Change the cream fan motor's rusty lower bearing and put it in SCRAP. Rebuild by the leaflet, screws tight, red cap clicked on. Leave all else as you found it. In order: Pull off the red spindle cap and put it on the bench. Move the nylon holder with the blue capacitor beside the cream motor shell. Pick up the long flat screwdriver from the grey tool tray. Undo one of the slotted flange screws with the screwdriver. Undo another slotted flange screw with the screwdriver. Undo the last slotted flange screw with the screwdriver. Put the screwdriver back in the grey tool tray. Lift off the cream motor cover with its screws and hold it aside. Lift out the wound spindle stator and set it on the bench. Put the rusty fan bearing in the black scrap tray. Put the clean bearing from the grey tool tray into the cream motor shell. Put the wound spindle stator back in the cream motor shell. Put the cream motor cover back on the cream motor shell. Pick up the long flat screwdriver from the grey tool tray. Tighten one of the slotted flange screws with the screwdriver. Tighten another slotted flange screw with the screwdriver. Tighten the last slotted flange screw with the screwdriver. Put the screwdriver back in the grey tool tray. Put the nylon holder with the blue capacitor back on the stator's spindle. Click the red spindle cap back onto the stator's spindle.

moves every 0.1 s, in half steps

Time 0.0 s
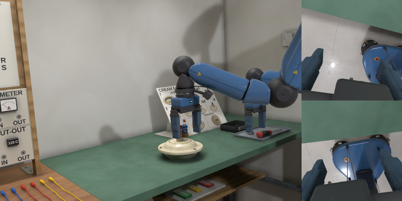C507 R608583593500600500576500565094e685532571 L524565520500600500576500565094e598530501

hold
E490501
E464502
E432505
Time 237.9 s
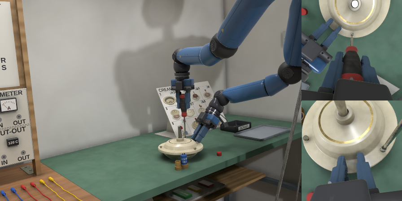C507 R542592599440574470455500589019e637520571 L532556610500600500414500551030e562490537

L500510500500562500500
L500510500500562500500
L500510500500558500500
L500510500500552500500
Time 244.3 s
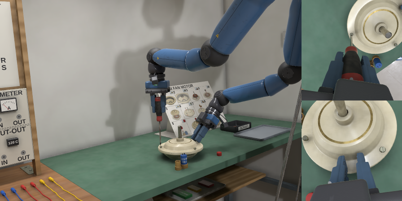C507 R542592599439574470455499590019e637520572 L503555587500600500590500457030e551496524

L502512499502620499500
L502512499502620499500
L501512497502620499500
L499512498502618499500
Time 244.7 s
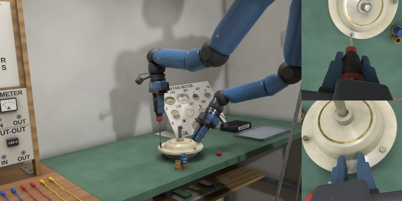C507 R542592599439574470455499590019e637520572 L503555587500600500522500402030e551496524

L499510498502618499500
L499508498502620499500
L499504498502608499500
L499496498502552499500
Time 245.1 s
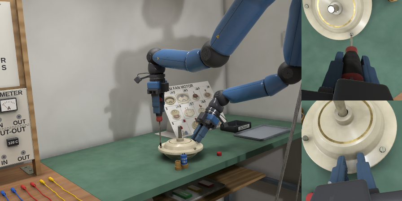C507 R542592599439574470455500590020e637520572 L503555587500600500446500416030e551496523

L500490500502488499500
L501490502500432500500
L501496502500398500500
L499500503500386500500
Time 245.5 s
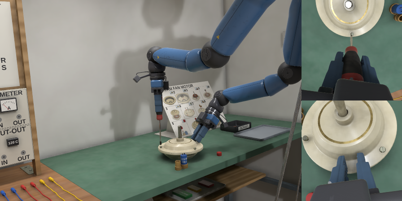C507 R542592599440574470455500590020e637520572 L504554587500600501499501400030e552497523

L499500503499384498500
L499500503499384498500
L499502503500384500500
L498502501500384500500
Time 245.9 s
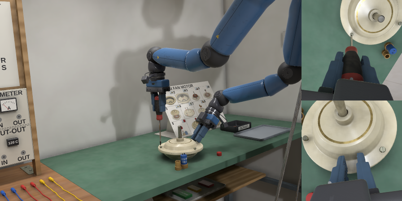C507 R542592599440574470455500589020e637520572 L504554587500600500577500436030e551496523

L498500501500382500500
L497500502500382500500
L497502502500384500500
L498502501502384499500
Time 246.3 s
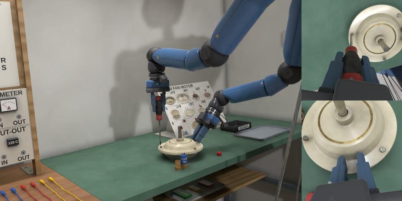C507 R542592599440574470455500589020e637520572 L503554588500600500598500519030e551496524

L497502499502384499500
L497502499499382498500
L497502499499390498500
L498502501500432500500
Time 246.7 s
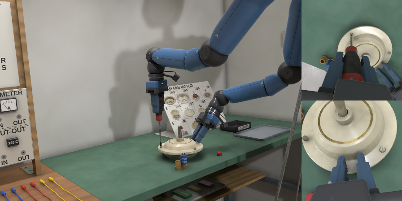C507 R542592599440574470455500589020e637520572 L503555587500600500553500585030e551496524

hold
hold
L500500500500500500500
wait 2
L499500498500496500500
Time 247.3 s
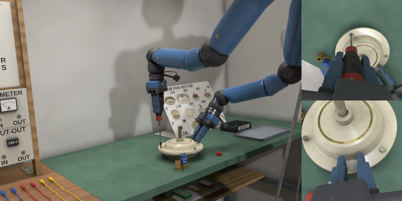C507 R542592599440574470455500589020e637520572 L503555588500600500549500587030e551496524

L499502498
L497508499500510500500
L498512501500532500500
L500510500500568500500
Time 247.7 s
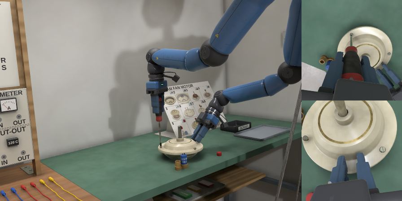C507 R542592599439574470455499590019e637520572 L503555587500600500563500578030e551496524

L503512501500602500500
L503512501500616500500
L502512499500620500500
L502512499500620500500
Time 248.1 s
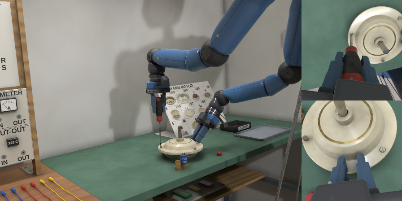C507 R542592599439574470455499590019e637520572 L503555587500600500600500503030e551496524

L502512499500618500500
L501512497500618500500
L501512497500620500500
L501512497500620500500
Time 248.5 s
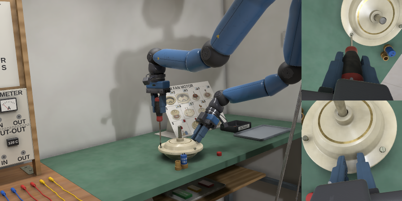C507 R542592599439574470455499590019e637520572 L504555587500600500565500424030e551496523

L499510498500620500500
L498508497500620500500
L498504497500608500500
L499496498500552500500
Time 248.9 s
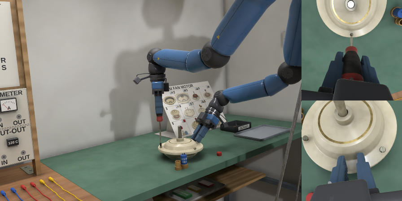C507 R542592599439574470455500590020e637520572 L504555586500600500491500400030e552497523

L500490500500486500500
L499490503500432500500
L501496504499400498500
L501498504501386497500
